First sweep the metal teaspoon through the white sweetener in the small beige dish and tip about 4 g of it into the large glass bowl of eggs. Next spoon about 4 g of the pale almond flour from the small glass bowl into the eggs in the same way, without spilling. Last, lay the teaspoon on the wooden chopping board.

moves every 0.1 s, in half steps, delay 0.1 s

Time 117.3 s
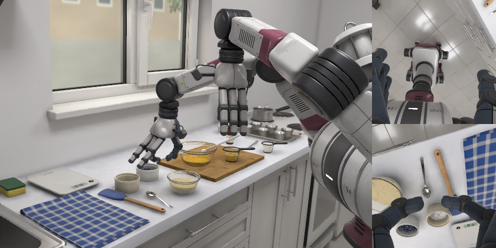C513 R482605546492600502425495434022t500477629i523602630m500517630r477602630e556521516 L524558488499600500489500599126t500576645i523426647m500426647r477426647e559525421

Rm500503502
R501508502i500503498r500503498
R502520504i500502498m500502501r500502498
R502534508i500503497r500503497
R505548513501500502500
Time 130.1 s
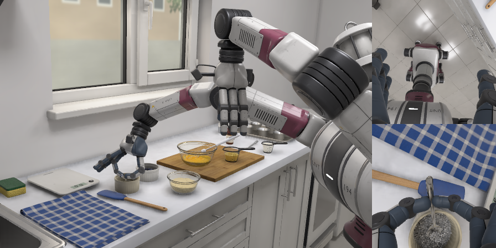C513 R448627565472584453404477517001t500487629i523591638m500505632r477591638e531551558 L524558488499600500489500599126t500576645i523426647m500426647r477426647e560524421

R501510506514498497500
R501510506512498498500 L500500500
R500506504510498497500
R500504500511496499500
R502502495513494500500
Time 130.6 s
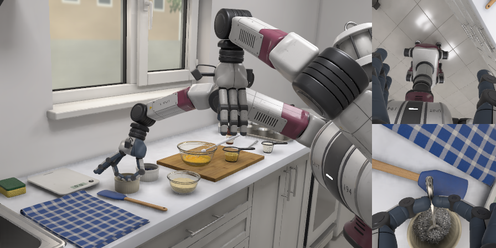C513 R448630567475590464403479513001t500487629i523591638m500505632r477591638e530552554 L524558488499600500489500599126t500576645i523426647m500426647r477426647e560524421

R507502492518494499500
R510502490522490499500
R512502489528486501500
R515504490530482502500e510476451
R517504489530480502500e514476449
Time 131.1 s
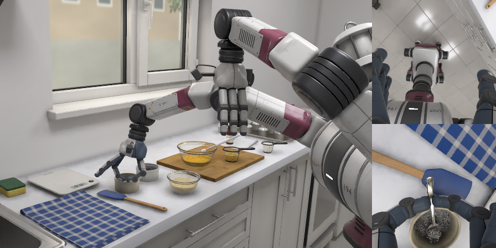C513 R450631565478595478403477501000t500487629i523591638m500505632r477591638e530549544 L524558488499600500489500599126t500576645i523426647m500426647r477426647e560524421

R517502493531480503500
R518500495531480503500
R518496495530482504500
R516494496529482507500
R514494497526484506500
